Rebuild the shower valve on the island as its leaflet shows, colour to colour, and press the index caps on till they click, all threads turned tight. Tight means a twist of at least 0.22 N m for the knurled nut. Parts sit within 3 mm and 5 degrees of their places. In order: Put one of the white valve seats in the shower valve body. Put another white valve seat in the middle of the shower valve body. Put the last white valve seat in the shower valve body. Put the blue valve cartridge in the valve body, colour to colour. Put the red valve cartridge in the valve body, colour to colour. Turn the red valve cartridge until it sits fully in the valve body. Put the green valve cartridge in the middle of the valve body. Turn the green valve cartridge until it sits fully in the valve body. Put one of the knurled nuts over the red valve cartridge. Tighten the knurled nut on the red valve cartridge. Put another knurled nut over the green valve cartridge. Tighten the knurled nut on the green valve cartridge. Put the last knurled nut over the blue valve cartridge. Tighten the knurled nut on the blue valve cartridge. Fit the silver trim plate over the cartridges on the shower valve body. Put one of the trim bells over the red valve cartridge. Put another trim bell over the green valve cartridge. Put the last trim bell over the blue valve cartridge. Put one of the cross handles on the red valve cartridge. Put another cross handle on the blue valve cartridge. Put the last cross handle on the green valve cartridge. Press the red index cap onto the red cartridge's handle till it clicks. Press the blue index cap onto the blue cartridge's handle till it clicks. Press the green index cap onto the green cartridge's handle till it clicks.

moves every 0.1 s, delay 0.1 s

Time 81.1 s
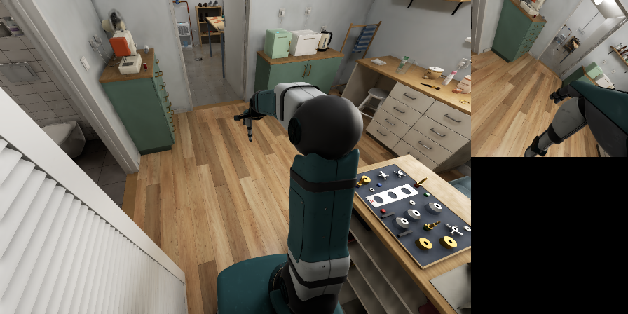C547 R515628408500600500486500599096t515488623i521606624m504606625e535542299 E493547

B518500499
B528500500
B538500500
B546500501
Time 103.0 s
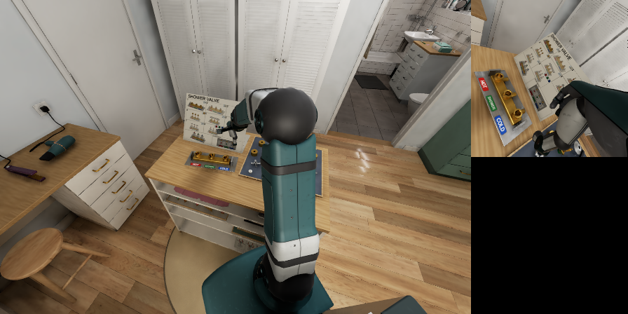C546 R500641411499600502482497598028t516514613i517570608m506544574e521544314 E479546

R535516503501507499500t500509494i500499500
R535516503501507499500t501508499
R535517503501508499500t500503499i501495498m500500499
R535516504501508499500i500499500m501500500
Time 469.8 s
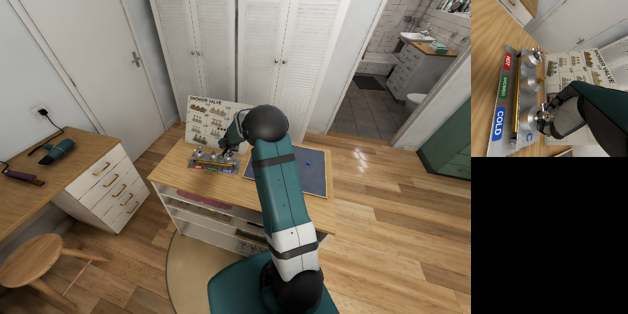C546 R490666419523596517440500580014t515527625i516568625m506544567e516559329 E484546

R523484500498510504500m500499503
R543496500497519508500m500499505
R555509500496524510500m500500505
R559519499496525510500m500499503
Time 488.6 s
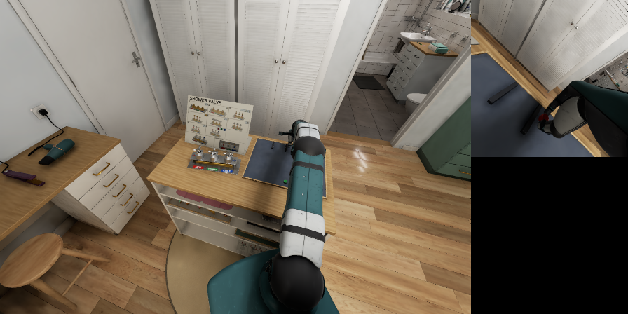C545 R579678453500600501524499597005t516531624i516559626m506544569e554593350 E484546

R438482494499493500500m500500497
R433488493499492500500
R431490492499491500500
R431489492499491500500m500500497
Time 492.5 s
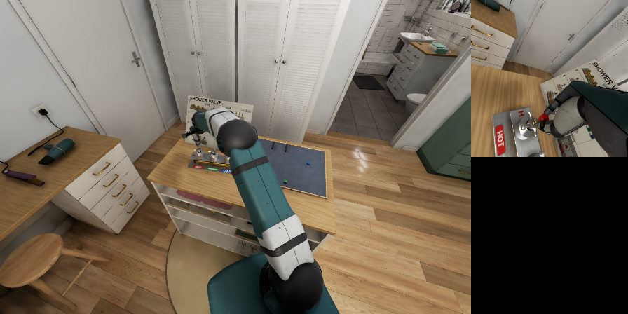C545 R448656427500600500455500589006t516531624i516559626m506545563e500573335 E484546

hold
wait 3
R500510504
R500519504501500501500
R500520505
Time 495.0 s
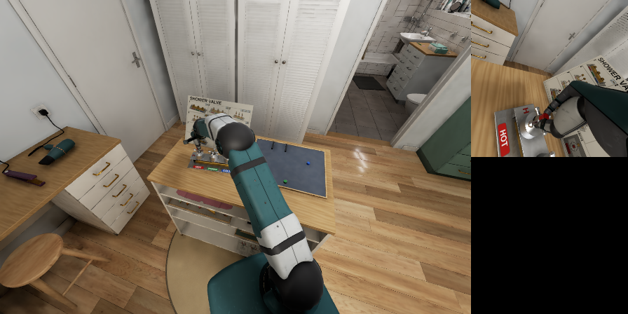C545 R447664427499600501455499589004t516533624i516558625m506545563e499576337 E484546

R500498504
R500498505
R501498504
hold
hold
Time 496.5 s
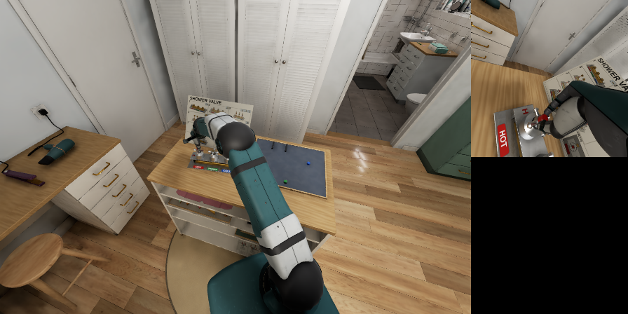C545 R448661427499600501455499589010t516529624i516561626m506545563e500575336 E484546

R507479502499501500500m500501504
R525479498499503500500t500497500i500505500m500500505
R545486494500506500500t500500501m500498508
R558497492500508500500m500498506
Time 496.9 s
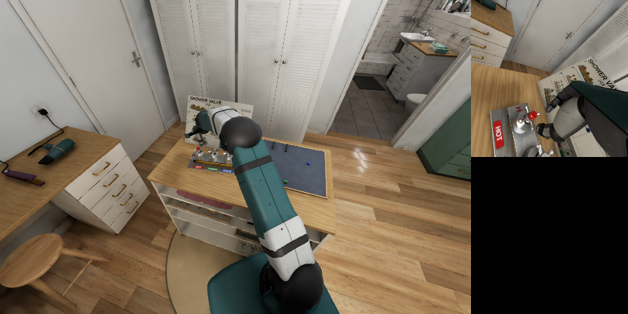C545 R461653425499600501461498592017t516525624i515568625m506544570e505566332 E484546

R563506491499508500500
R565510491499509499500m500500502
R565510491499510499500m500500502
R566510491499510499500
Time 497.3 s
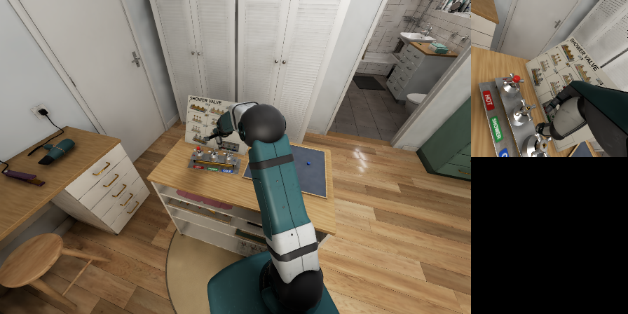C545 R485656420499600501472499596016t516525625i515568625m506543573e516557328 E484546

R566511492499511499500
R566511493500512499500
R566510495500512499500
R565510497499512499500
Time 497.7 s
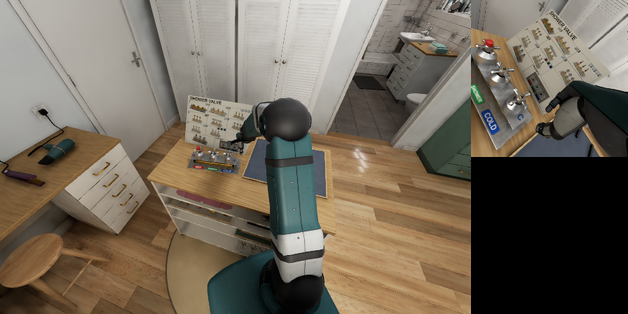C545 R514660416499600501489499599016t516525625i515568625m506543574e527553325 E484546

R564510499499512499500
R565510501500513499500
R565511501500513499500
R564510503499512499500
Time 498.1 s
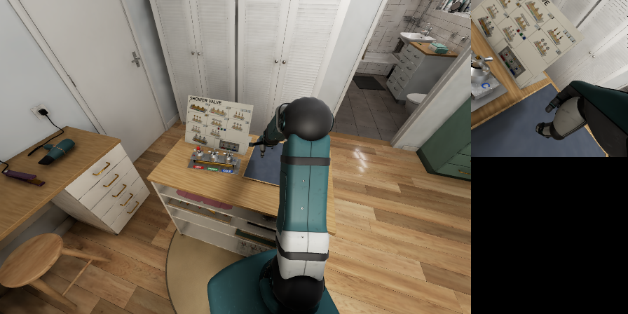C545 R542664416500600501508499600016t516525625i515568625m506543574e538554326 E484546

R563510506499512499500
R563510507500512499500
R563510508500512499500
R562510509500511499500
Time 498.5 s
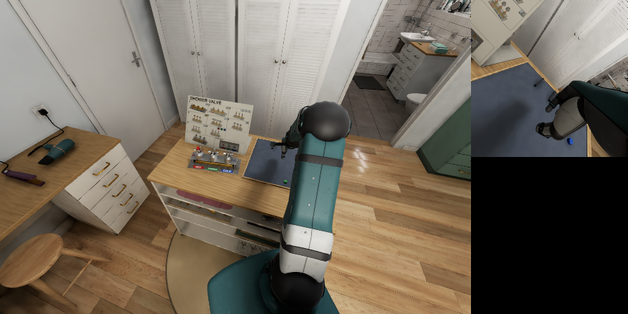C545 R571668417500600500526500597016t516525625i515568625m506543574e549559329 E484546

R561510510500511499500
R560510511500510499500
R555510511499509499500
R543508510500508499500
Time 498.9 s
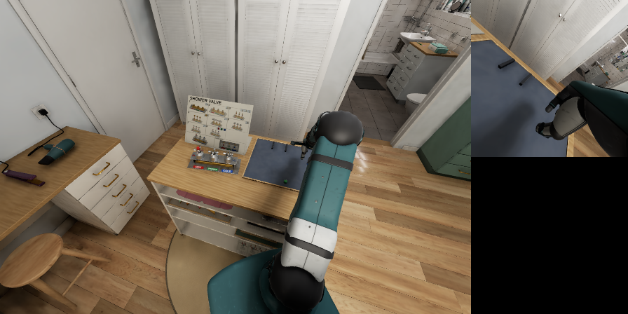C545 R599671420500600499540501592016t516525625i515568625m506543574e561567333 E484546

R529506509500505499500
R512503507500503498500
R500502506
hold
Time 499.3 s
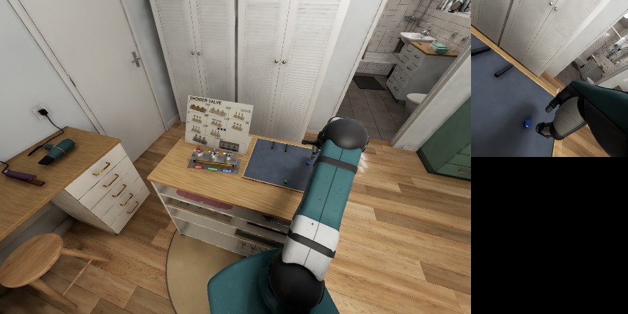C545 R608673421500600500544500590016t516525625i515568625m506543574e565571334 E484546

hold
hold
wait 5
R491511506499500499500
R489522507
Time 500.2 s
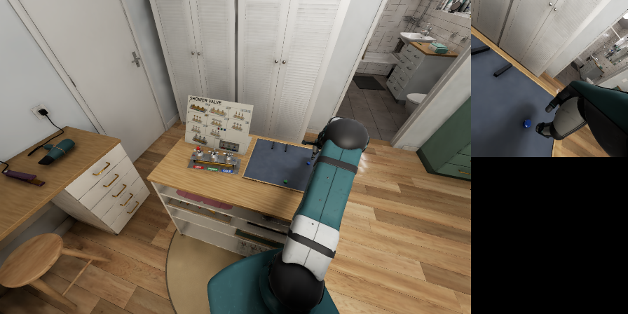C545 R608674421500600500543500590016t516525625i515568625m506543574e565572335 E484546

R488529507
R489530506500500499500
R491525506
R493518506
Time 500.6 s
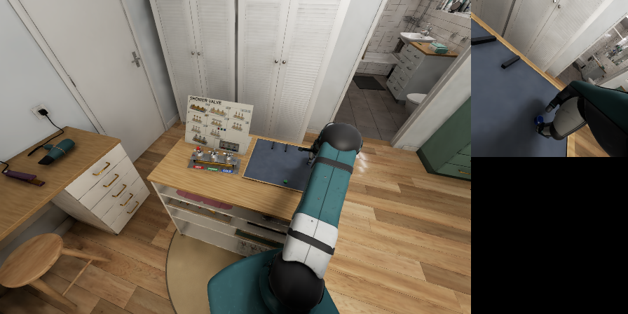C545 R606685422501600500543500590016t516525625i515568625m506543574e566578338 E484546

R493511505
hold
hold
hold
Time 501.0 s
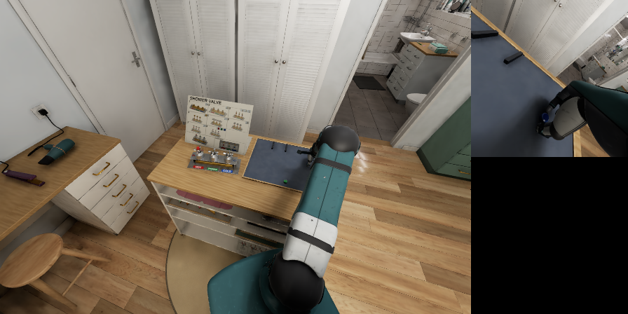C545 R606688422501600500543500590016t516525625i515568625m506543574e567579339 E484546

Rt500507500i500495500
hold
Ri500495500
Rt499506500i500495500
Rt499506500i500495500
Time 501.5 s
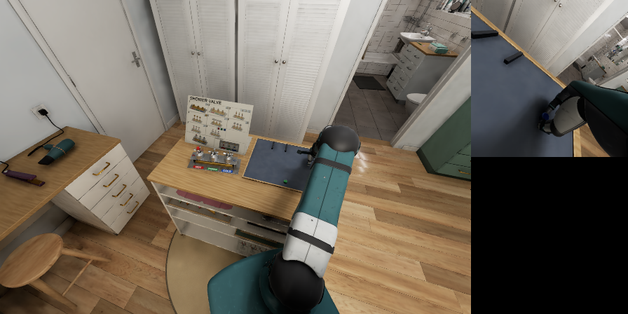C545 R606688422501600500543500590006t516532625i516563626m506543574e567579339 E484546

Rt500502499i500498499
Rt501505498i501494498m500500499
Rt501509497i501491497m500500497
R493500506i501491497
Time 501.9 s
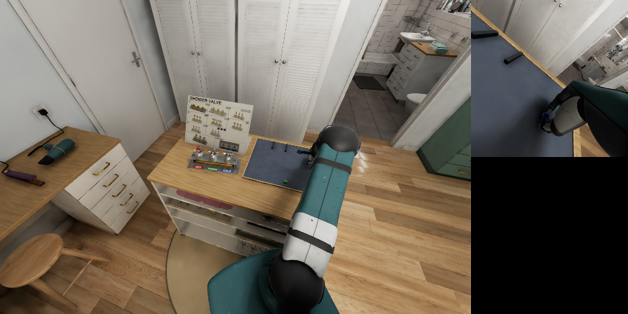C545 R606688422501600500543500590005t515533625i515561625m506543573e567579339 E484546

R492489505t501510497i501491497m500500497
R488477505499500499500m500500497
R471471505499497499500m500500497
R452473505499494499500m500500497
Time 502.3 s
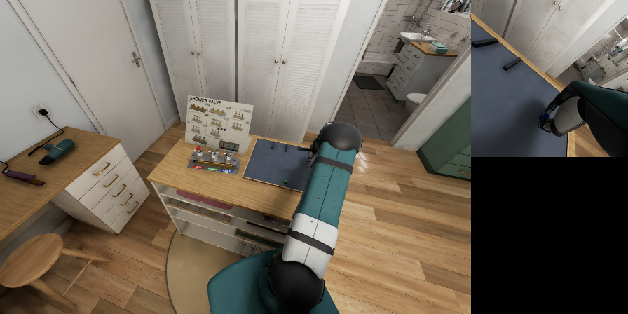C545 R599677422501600500539500592004t515533624i515561625m506544569e563573336 E484546

R438479505499492499500
R431486505499491500500m500500497
R428490505499490500500
R427491504500489500500
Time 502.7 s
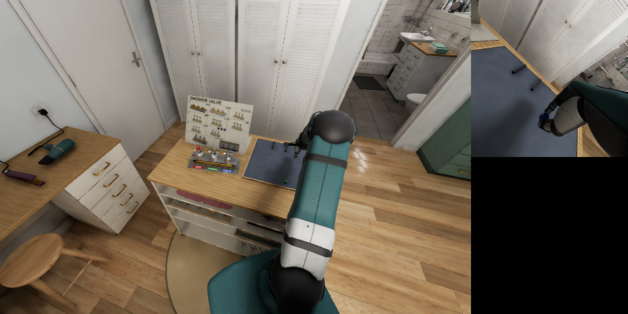C545 R573671421501600500525500597004t515534624i515561625m507544566e552563333 E484546

R426490504500489500500m500501497
R426490503499489500500
R426491503499488500500
R427490503500488500500
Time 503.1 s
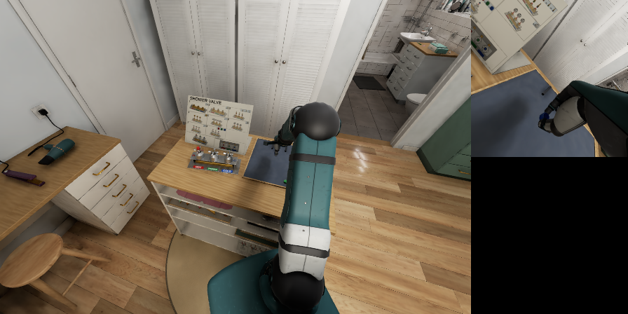C545 R548666421501600500509500600005t515534624i515561625m507545563e540558331 E484546

R427490502500488500500
R427490502500488500500
R427490502499488500500
R428490502499488500500
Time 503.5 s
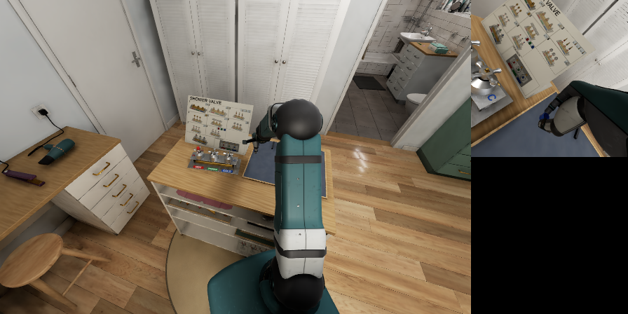C545 R519661421501600500491500600005t515534624i515561625m507545563e529556328 E484546

R431490502500489500500
R435491501500490501500
R447493501500492500500
R462496501500494500500
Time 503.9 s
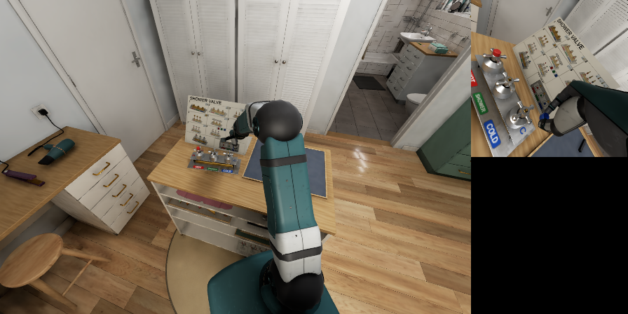C545 R492656421501600500474500597005t515534624i515561625m507545563e520556328 E484546

R479499501500497500500
hold
R497501502
hold
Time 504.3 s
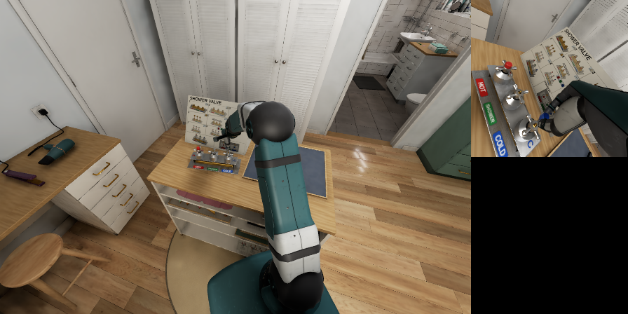C545 R489656420501600500472500596005t515534624i515561625m507545563e518557328 E484546

R498501502500500500500
hold
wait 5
R499502501
hold
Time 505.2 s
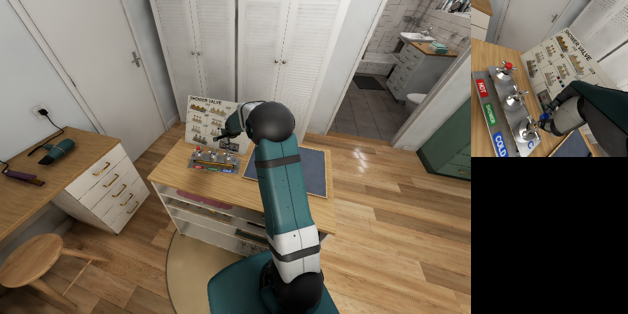C545 R488656420501600500472500596005t515534624i515561625m507545563e518557327 E484546

R498501501
hold
hold
R500502502
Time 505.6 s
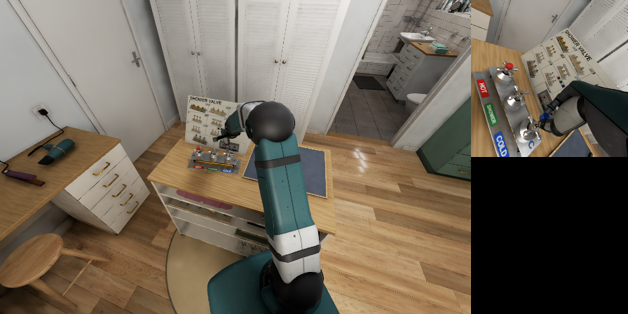C545 R488656420501600500472500596005t515534624i515561625m507545563e517557327 E484546

hold
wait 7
R502511500
R505519499501500499500
R504519500
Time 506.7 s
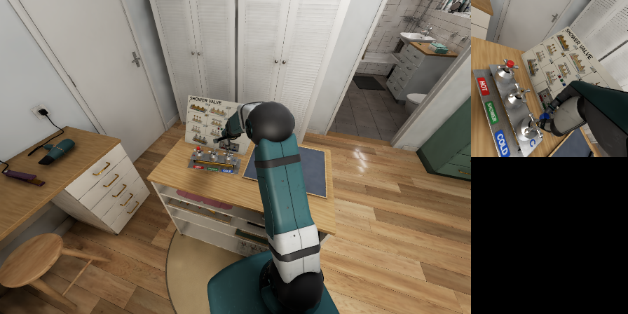C545 R490661419501600501472499596005t515534624i515561625m507545563e518558328 E484546

R501514501
R499508501
hold
R499502502
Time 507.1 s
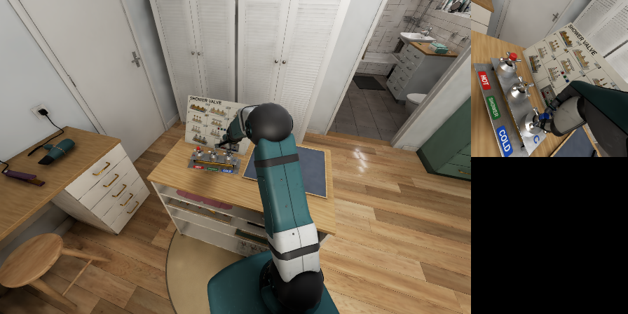C545 R490663419501600501472499596005t515534624i515561625m507545563e517559329 E484546

hold
Rt502513496i502488496
Rt503522492i504479492m500500501
R499502502t504531486i506470486
R499506502t504531486
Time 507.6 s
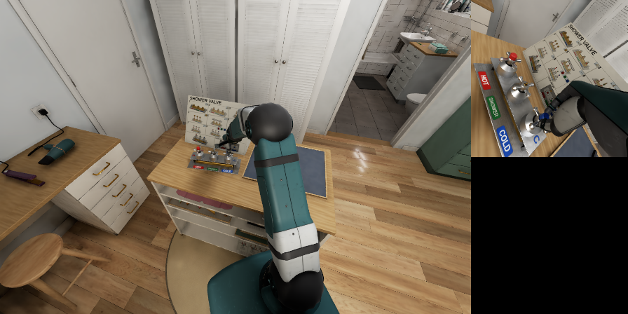C545 R490663419501600501472499596004t516534624i516561625m507545563e517559330 E484546

R499511502
Ri506470486m500500499
R499509502
hold
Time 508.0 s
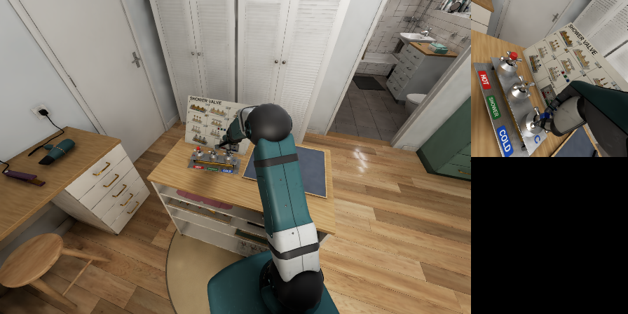C545 R490664419501600502472498596003t516535624i516561625m507545563e517559331 E484546

hold
hold
R499502502
R499498502
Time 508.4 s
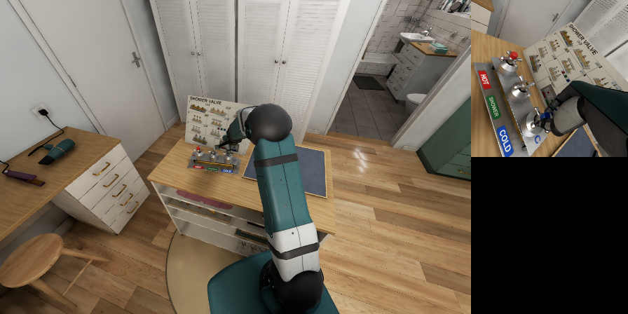C545 R490664419501600502472499596003t516535624i516561625m507545563e517559330 E484546

hold
R499500502
hold
hold
hold
R499500502
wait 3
Rt502516494i503484494
R499501502t500501500i500499500
Rt500498500i500502500
R500499501t500496500i500504500
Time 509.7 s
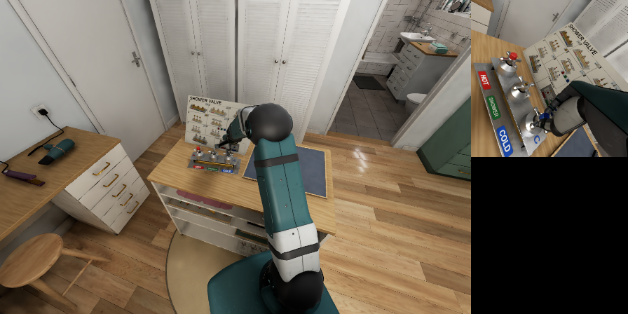C545 R490664419501600501472499596006t516533625i516561625m507545563e517559330 E484546

R505490500t500492500i500507500m500500502
R513483497500502500500t500493500i500508500m500497504
R531492488499506500500t500496500i500503500m500499509
R550506481499509500500m500499507
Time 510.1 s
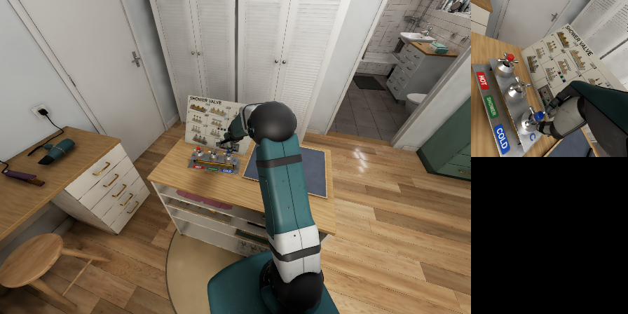C545 R494658417501600502474499597016t516526625i515569625m507543566e521554326 E484546

R559513478499511500500m500501506
R562515476499512500500
R563515476500513500500
R562514477500513499500m499500502
